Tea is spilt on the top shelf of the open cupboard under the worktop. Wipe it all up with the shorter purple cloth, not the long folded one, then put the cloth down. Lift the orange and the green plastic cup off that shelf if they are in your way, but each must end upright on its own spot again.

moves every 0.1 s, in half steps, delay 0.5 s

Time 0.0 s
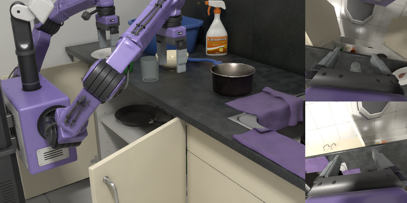C523 R512599547500600500447500585094e466588492 L455601613500600500447500585094e389579654

hold
R511510504501500496500
R531524508505500489500
R560542515512500481500
R588558519517500474500
R610566522519500472500
R622568526517502472500 L500500500
R628562527516504476500
R631558529514506477500
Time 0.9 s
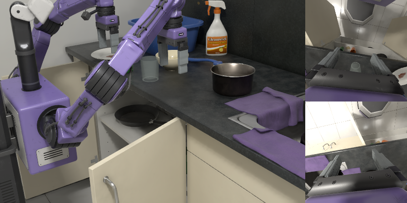C523 R514601548503600501447501585094e467589492 L455601614500600500447500585094e389579654

R633552529512506481500
R635550530509506484500
R635544530506508487500
R636540528505508491500
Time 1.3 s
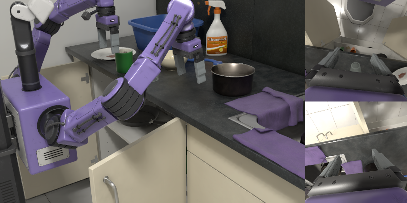C523 R530611551516598510447500585094e477601490 L455601613500600500447500585094e389579654

R626534527504508493500
R609528521504508495500
R579520516
hold
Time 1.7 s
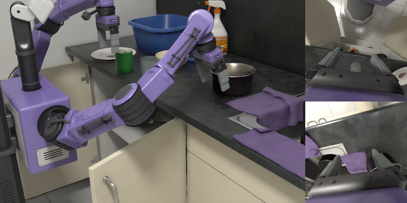C523 R548618555525596515449500586094e483607494 L455601613500600500447500585094e389579654

hold
hold
hold
hold
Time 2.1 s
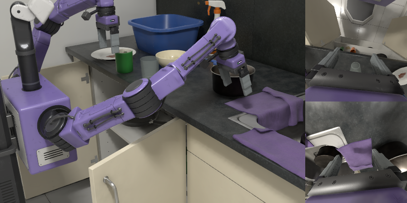C523 R569624559529594516453499589094e489608507 L455601614500600500447500585094e389579654

R503500503
R516508509501500496500
R531518520502500492500
R552532533504500489500
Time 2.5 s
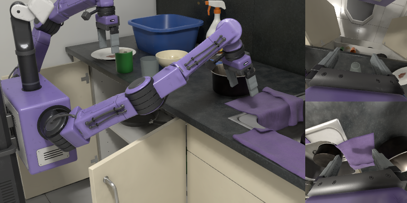C523 R573625560530594516454499589094e491608512 L455601614500600500447500585094e389579654

R568542542506500487500
R568552542506500487500
R561558538505500489500
R545560529
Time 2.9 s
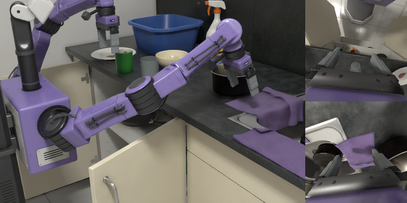C523 R573625560530594516454500589094e491608513 L455601613500600500447500585094e389579654

R533558521504500495500
R521550513
R512538508
R506524502
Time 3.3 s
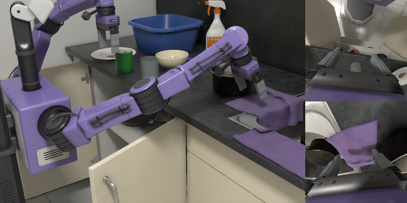C523 R583632566536591519454500589094e493612520 L455601614500600500447500585094e389579654

hold
hold
R504516501
hold
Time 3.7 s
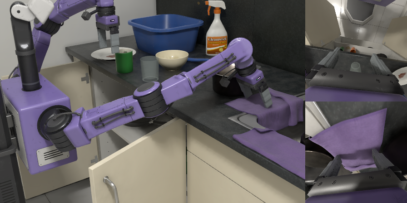C523 R589640570538590520454500589094e495616525 L455601614500600500447500585094e389579654

hold
R504516501503500503490
R504516501503500503490
R501516503503500503490
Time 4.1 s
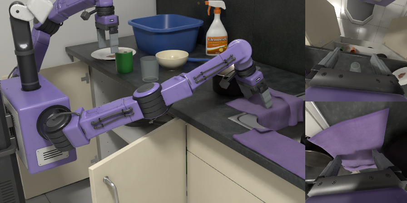C523 R589641570540590519454501589094e495617524 L455601614500600500447500585094e389579654

R501516503503500503490
R501516503503500505490
R501516503503500505490
R503516503503500505460
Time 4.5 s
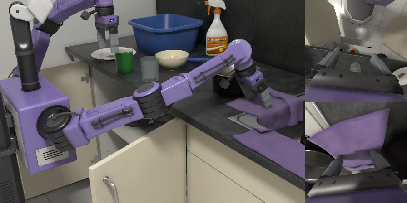C523 R589641569540589519454502589084e495617524 L455601613500600500447500585094e389579654

R501516504503500503460
R501516504503500503460
R501516504503500503472
R504514501
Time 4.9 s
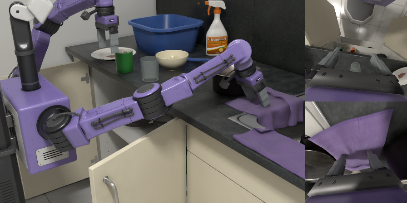C523 R589641569541589519454502589066e495617523 L455601613500600500447500585094e389579654

hold
hold
hold
hold
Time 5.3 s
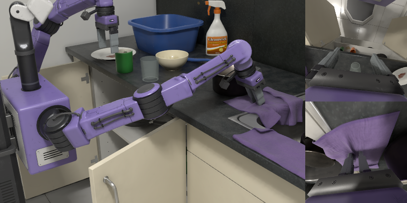C523 R589641570540589520454501589008e495617523 L455601613500600500447500585094e389579654

R504510499 L504498499
R504502499e501492504 L504492499e500490500
R504490499e501480503 L504480499e500478500
R503474499e500464500 L502464501e499462502
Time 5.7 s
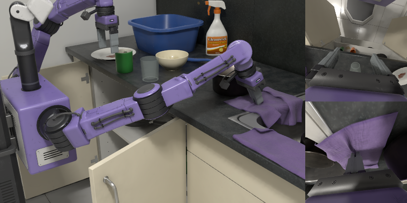C523 R589641570540589521454500589003e495618523 L455601614500600500447500585094e389579654

R500452500e499450502 L500450500e500450500
R497432501e498440508 L497434501e500442494
R497428501e499438510 L498432499e498438493
R500434500e500438508 L500434500e499438496
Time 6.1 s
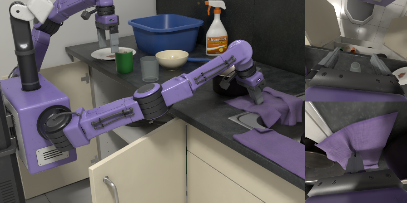C523 R589641570539590521454500589003e495617523 L455600613500600500447500585094e389579653

R500440500e499440502 L500440500e500440500
R500442500e499442502 L500440500e500442500
R498442499e500444500 L500444500e499444502
R498442499e499444502 L500442500e500444500
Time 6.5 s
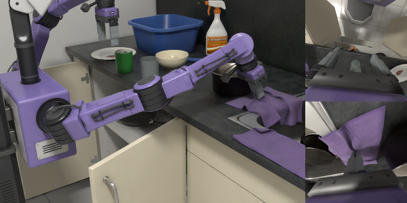C523 R589634570539590520454500589003e495611524 L455592613500600500447500585094e389572653

R500444500e500444500 L500444500e500444500
R500444500e499442502 L500442500e500442500
R500444500e500444500 L500444500e499442502
R500444500e500444500 L497444501e499442502
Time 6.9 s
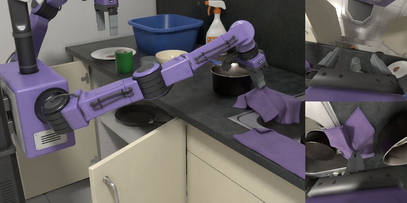C523 R589625570539590520454500589003e495602524 L455583613500600500447500585094e389563652

R500444500e500444500 L497444501e499444502
R500446500e500444500 L500446500e499444502
R500444500e500444500 L500444500e499444502
R498442499e500444500 L500444500e500442500
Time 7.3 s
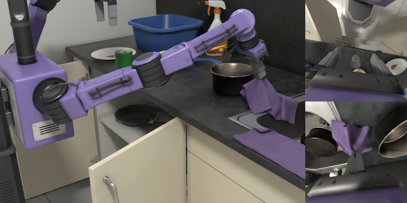C523 R589616570539590520454500589003e495593525 L455574613500600500447500585094e389555652

R498444499e500444500 L500444500e499444502
R498446499e500444500 L498446499e499444502
R500452500e501448496 L500452500e502448507
R500462500e502456492 L500464500e501454511
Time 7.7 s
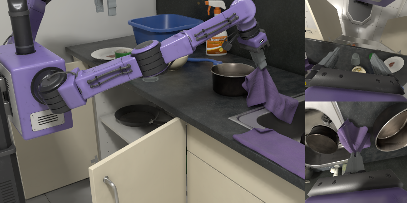C523 R589608570539590520454500589003e495584525 L455565613500600500447500585094e389546652

L500478500e501470509
hold
hold
hold
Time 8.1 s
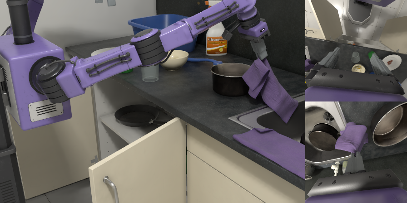C523 R589599570539590520454500589003e495576524 L455557613500600500447500585094e389537652

hold
hold
hold
hold
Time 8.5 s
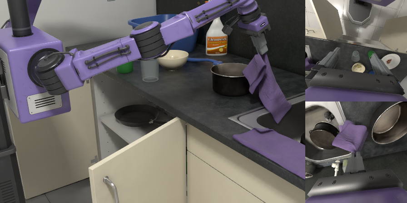C523 R589596570539590520454500589003e496570523 L455553613500600500447500585094e389532654

hold
R477488495496494505500
R449474488491486508500
R412460479485474514500
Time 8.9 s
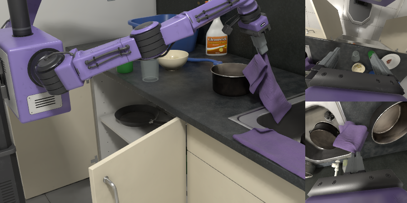C523 R589595570539590520454500589003e496570523 L455553613500600500447500585094e389532654

R384452474482466517500
R364452472479458521500
R354456477479456521500
R350464482479454521500
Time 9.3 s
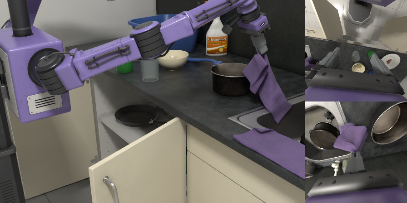C523 R588595570538590520453500588003e495570523 L455553613500600500447500585094e389532653

R351474487479452519500
R350482491481450519500
R351490493482450517500
R352498498482450517500
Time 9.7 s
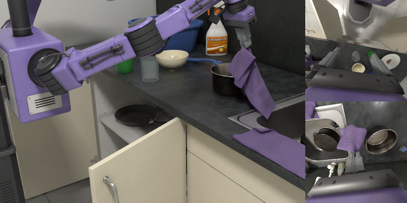C523 R574589566530594518441503581003e493566512 L455553613500600500447500585094e389532653

R353504500483450515500
R356514505483448514500
R359522508486448512500
R366534513486446510500
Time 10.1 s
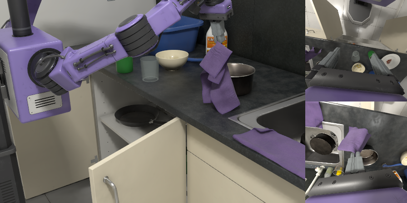C523 R549584564516598513421505561003e488562501 L455553613500600500447500585094e389532653

R372544514489446509500
R379558519490446505500
R384570522492446504500
R393582527493446502500
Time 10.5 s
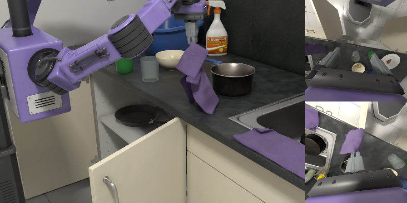C523 R527585564506600507407503538003e484560494 L455553613500600500447500585094e389532653

R400590532495446503500
R408602534497446501500
R413610536498446499500
R419616538501446498500
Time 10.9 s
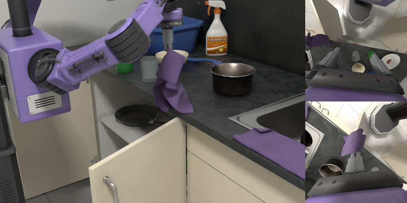C523 R510590566502600502401501514003e483562490 L455553613500600500447500585094e389532653

R423620539501444498500
R426622542501444496500
R428622542501444496500
R432624542502446494500
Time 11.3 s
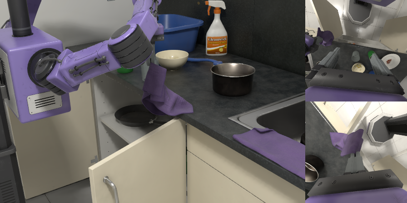C523 R495603570501600499401501486003e484565489 L455553613500600500447500585094e389532653

R439624542502446492500
R451624541501448490500
R462622541500448485500
R473620540499448483500
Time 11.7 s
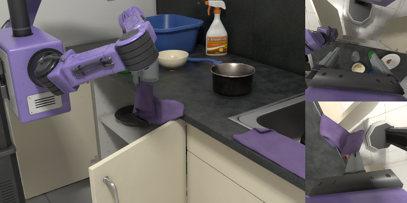C523 R482624577503600499411502455003e488569493 L455553613500600500447500585094e389532653

R481618540500448479500
R492614539499450477500
R501612538500452475500
R510608537498454472500
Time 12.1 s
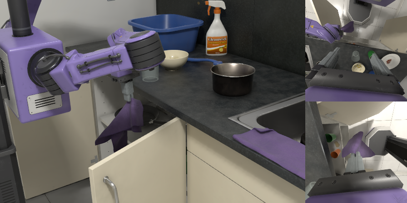C523 R473642583508600500427506432003e493572503 L455553613500600500447500585094e389532653

R514604536499454470500
R520600536499454468500
R527596536500454466500
R531592535501456465500
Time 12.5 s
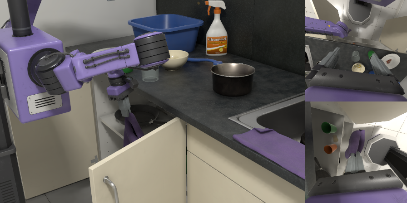C523 R470658588516599502445511417003e497576516 L455553613500600500447500585094e389532653

R533590534501458465500
R535588534501458465500
R535588534501458465500
R535588534501456465500
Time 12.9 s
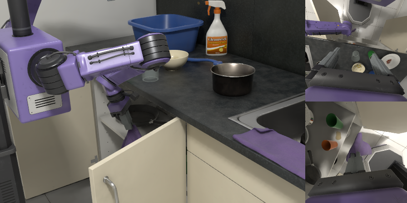C523 R472676594531595507472516406003e498580531 L455553613500600500447500585094e389532653

R533588534501456465500
R533588535501456465500
R533588535501458465500
R534590538499458464500
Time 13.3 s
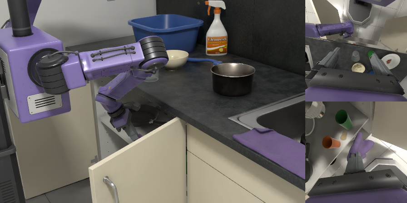C523 R477690599545588515496519402003e496586543 L455553613500600500447500585094e389532653

R536592539499458464500
R538594539497458461500
R540594540497460463500
R537584535496466465500
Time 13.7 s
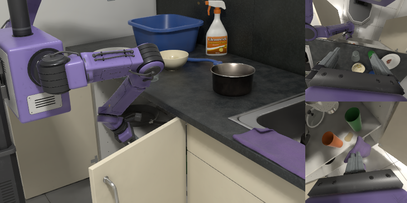C523 R482704604556579527522517404003e493594553 L455553613500600500447500585094e389532653

R534570532496472472500
R523544522
R515524513
R505508504499496496500
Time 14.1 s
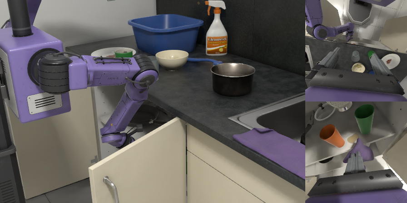C523 R487716609562569537541511410003e487606561 L455553613500600500447500585094e389532653

hold
R500500500
hold
hold
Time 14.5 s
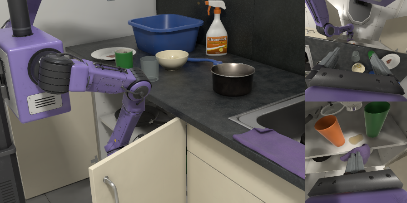C523 R493728614566560546556502417003e481618565 L455553613500600500447500585094e389532653

hold
hold
hold
hold
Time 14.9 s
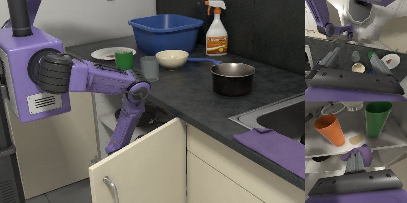C523 R493729615566559547558500418003e480619565 L455553613500600500447500585094e389532653

hold
hold
hold
hold
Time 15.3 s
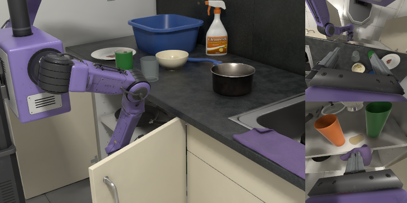C523 R493729615566558547558500418003e480619565 L455553613500600500447500585094e389532653

R515504507
R529508515e498504499
R550512526
R563514534
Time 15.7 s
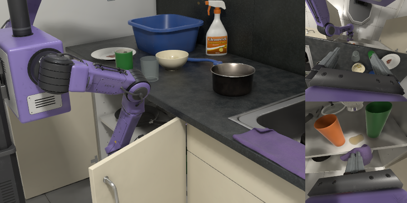C523 R493729615566558547558500418003e480620565 L455553613500600500447500585094e389532653

R568514538
R566512537
R558510535
R551508533
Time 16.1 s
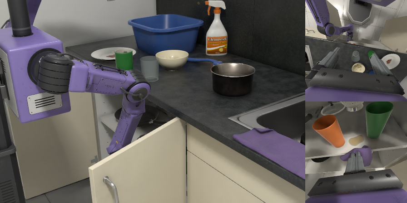C523 R495729615566558547558500418003e480620565 L455553613500600500447500585094e389532653

R544506533
R541506530
R539504531
R539504529
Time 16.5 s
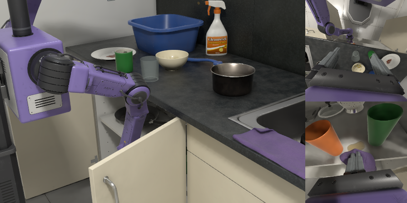C523 R506732621566558547558500418003e480622564 L455553613500600500447500585094e389532653

R540506527
R540506521
R534504504
R523504486
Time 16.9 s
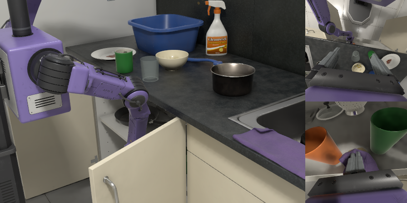C523 R513733626566558547558500418003e479625563 L455553613500600500447500585094e389532653

R505504472
R487504469
R471504478
R464504493
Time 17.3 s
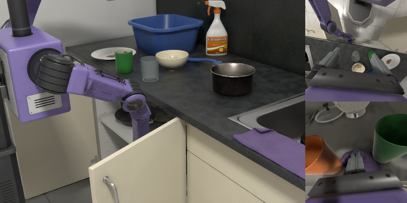C523 R518733630566558547558500418003e477628563 L455553613500600500447500585094e389532653

R471504512
R484502524
R503502530
R519502525
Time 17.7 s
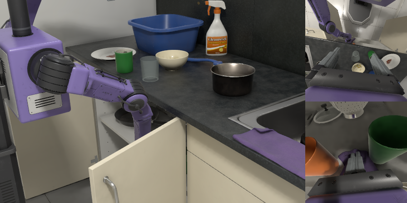C523 R519733627566558547558500418003e478628562 L455553613500600500447500585094e389532653

R531502510
R532504491
R518502476
R499502468e513486493
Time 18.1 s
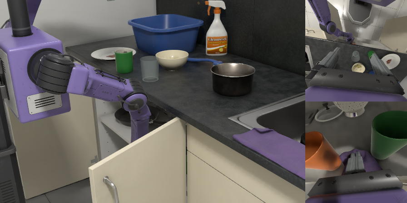C523 R516733628567558547558500418003e478627563 L455553613500600500447500585094e389532653

R479502473
R467504484
R468504502
R475502519
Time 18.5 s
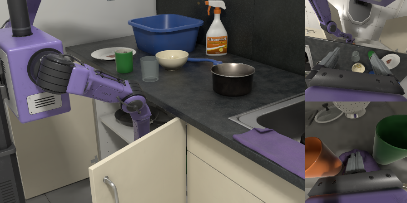C523 R519733630566558547558500418003e477629563 L455553613500600500447500585094e389532653

R494502527
R512502529
R529502515
R534502500
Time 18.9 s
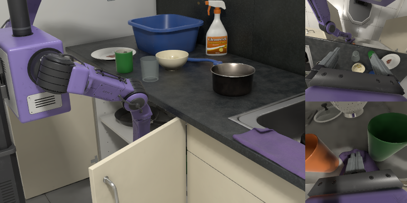C523 R517733627566558547558500418003e478627562 L455553613500600500447500585094e389531654

R524502482
R508502473
R490502478
R478502489
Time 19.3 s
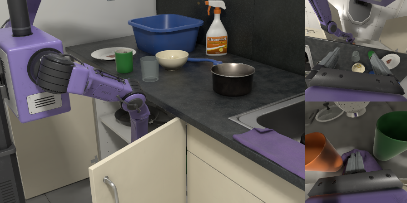C523 R516733630566558547558500418003e476628564 L455553613500600500447500585094e389531654

R485502508
R498502518
R516502516
R522502505
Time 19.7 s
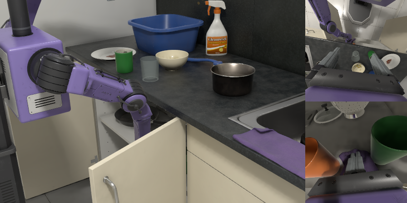C523 R520733629566558547558500418003e477628562 L455553613500600500447500585094e389531654

R510502488
R491502474
R472500468
R458500466
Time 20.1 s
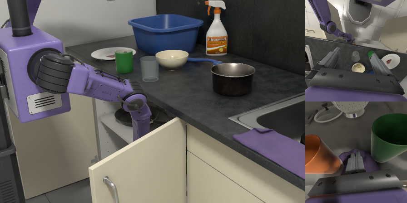C523 R518733629566558547558500418003e477628563 L455553613500600500447500585094e389531654

R452500466
R449500467
R446498466e506480506
R440494464
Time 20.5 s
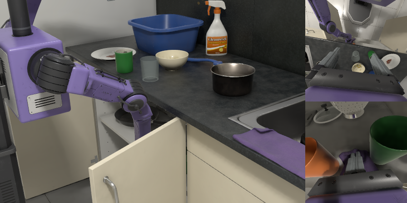C523 R519733628566558547558500418003e478628562 L455553613500600500447500585094e389531654

R430486461
R423480459497500501500
R416472459
R414466460
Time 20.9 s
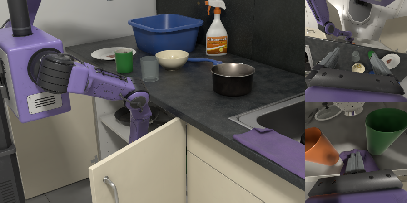C523 R514733624566558547558500418003e480625561 L455553613500600500447500585094e389531654

R421466465499500502500
R434472471
R457480482
hold
